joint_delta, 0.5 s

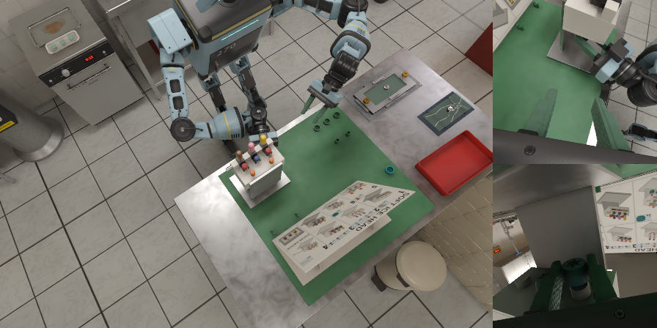R joints 82 30 -84 104 -27 -98 -87, 615 -189 104, 91 -41 -1, 41 91 0, 31. L joints 116 27 -80 81 110 -64 -28, 586 15 221, 11 -65 -75, -98 -18 0, 45. Torso joints 439. Base. Camera 968 -447 1180, -34 16 -93, 55 83 -6

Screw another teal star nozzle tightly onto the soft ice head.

R510499509511511489482470 B500500500
